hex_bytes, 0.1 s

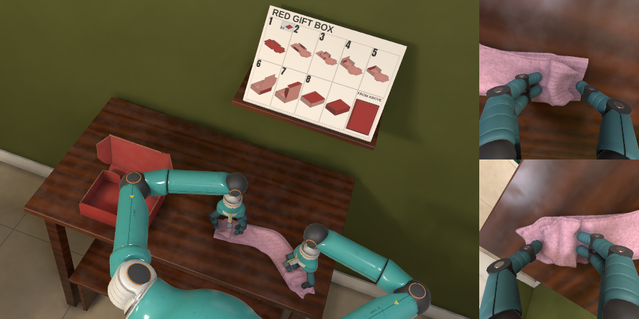R 375 1435 802, 0 100 0, -48 0 88, 52, tips 0 -35 146, 12 34 146, -12 34 146. L 144 1435 967, 0 100 1, -99 0 12, 52, tips 0 35 146, 12 -34 147, -12 -34 147. Base. Camera 1455, 10 74 66, 99 -13 0

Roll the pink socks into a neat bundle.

7FE80F801800800800A6E8008177FA8008008008008008008047EF7FF800800800A828007E880180080E801800800800800800800
